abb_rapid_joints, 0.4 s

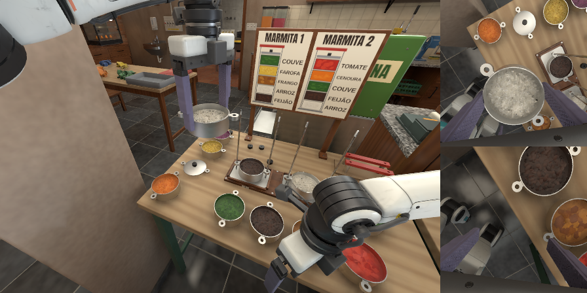R joints 99 48 -111 138 -96 76 -117, 295 -170 86, 0 0 -100, 44 -90 0, 128. L joints 120 2 -101 49 -60 102 -85, 528 29 359, 0 0 -100, 73 -68 0, 103. Torso joints 366. Base. Head 0 37. Camera 157 0 548, 80 0 -61, 0 -100 0
T_ROB_R: MoveAbsJ [99.3,48.5,-110.7,137.6,-96.2,76.1,-117.2], vmax, fine, tool0;
T_ROB_R: g_MoveTo 127.7;
T_ROB_L: MoveAbsJ [120.3,2.1,-101.0,49.4,-60.4,102.5,-85.3], vmax, fine, tool0;
T_ROB_L: g_MoveTo 102.7;
Set_torso [365.6];
Set_base [0.0,0.0,0.0];
Set_head [-0.1,37.3];

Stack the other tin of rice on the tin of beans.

T_ROB_R: MoveAbsJ [99.2,48.7,-110.8,137.3,-96.2,76.0,-117.7], vmax, fine, tool0;
T_ROB_L: MoveAbsJ [120.1,1.3,-101.2,48.4,-60.7,102.8,-86.0], vmax, fine, tool0;
T_ROB_L: g_MoveTo 92.9;
Set_base [36.0,-0.7,-3.7];
